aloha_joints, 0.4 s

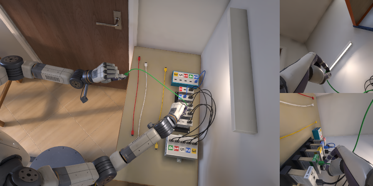R joints 31 23 13 67 29 -43 -72, 715 -514 939, 47 -54 -69, 83 53 15, 0, tips 14 42 123, 16 58 126, 7 44 70, -10 41 62, -21 40 56. L joints 60 9 -76 82 77 27 -34, 598 -212 1184, 62 -77 -13, 8 23 -97, 0, tips 16 -36 124, 16 -55 125, 7 -45 62, -10 -44 56, -22 -42 51. Torso joints 770. Base. Camera 263 -493 2000, 35 20 -91, 57 -82 4
[1.041, 0.160, -1.333, 1.430, 1.341, 0.468, -0.593, 0.00, 0.016, -0.036, 0.124, 0.016, -0.055, 0.125, 0.007, -0.045, 0.062, -0.010, -0.044, 0.056, -0.022, -0.042, 0.051, 0.543, 0.397, 0.228, 1.172, 0.515, -0.748, -1.249, 0.00, 0.014, 0.042, 0.123, 0.016, 0.058, 0.126, 0.007, 0.044, 0.070, -0.010, 0.041, 0.062, -0.021, 0.040, 0.056, 0.770, 0.000, 0.000, 0.000]

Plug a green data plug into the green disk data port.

[1.042, 0.158, -1.333, 1.428, 1.342, 0.467, -0.593, 0.00, 0.017, -0.045, 0.122, 0.018, -0.044, 0.122, 0.007, -0.045, 0.062, -0.010, -0.043, 0.056, -0.022, -0.042, 0.051, 0.535, 0.398, 0.230, 1.197, 0.508, -0.761, -1.237, 0.00, 0.015, 0.043, 0.122, 0.017, 0.049, 0.123, 0.007, 0.044, 0.070, -0.010, 0.041, 0.062, -0.021, 0.040, 0.056, 0.770, 0.000, 0.000, 0.000]
